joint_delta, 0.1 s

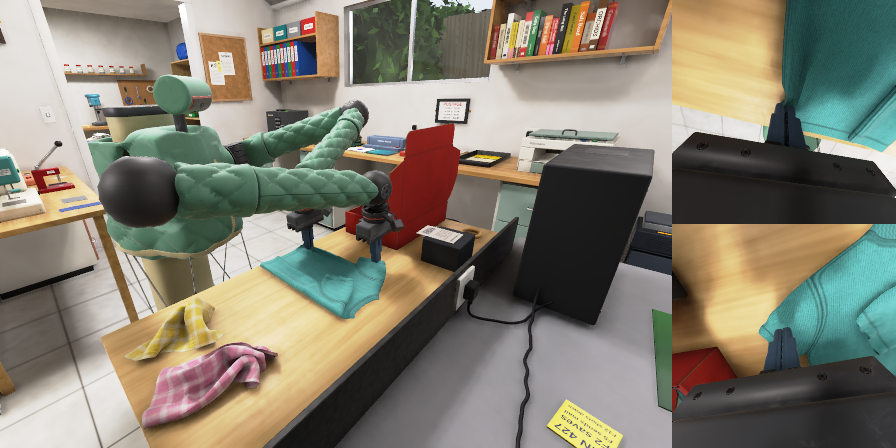R joints 106 34 -108 99 -78 75 -98, 806 -91 37, 3 7 -100, -36 -93 -7, 0. L joints 111 21 -109 121 100 -75 73, 574 -58 22, 2 7 -100, -36 -93 -7, 2. Torso joints 445. Base. Camera 1003 -838 468, -36 85 -39, 92 38 -2

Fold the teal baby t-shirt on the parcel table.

R500510507506503493497505 L505494499499501492504502 B500500500
